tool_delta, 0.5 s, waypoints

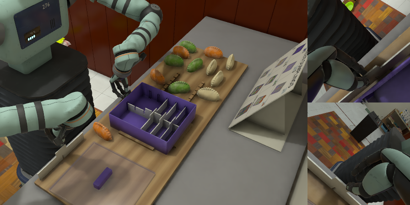R -286 739 614, 0 100 0, -85 0 53, 15, tips 13 26 105, 18 53 105, 3 53 106. L -103 779 875, 31 93 -18, 81 -36 -46, 1, tips 13 -32 105, 18 -45 106, 3 -46 106. Base. Camera 842, 1 68 73, 100 -1 0

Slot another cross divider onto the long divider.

R500500500500500500501t500500500i500500500m500500500 L500526435501501495499t500493498i500503499m500503499 B500500500
